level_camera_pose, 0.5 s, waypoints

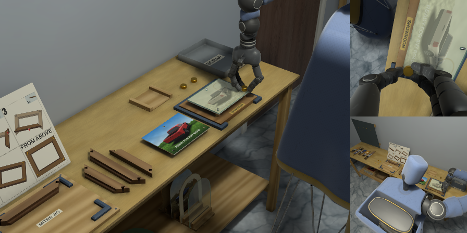R 276 1185 1964, 0 100 0, -88 0 47, 17, tips 0 -25 177, 15 15 179, -15 15 179. Base. Camera 1253, 0 56 83, 100 0 0
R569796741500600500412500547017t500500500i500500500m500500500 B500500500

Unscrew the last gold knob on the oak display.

R569796741500600500400500494000t500514495i500490495m500489495
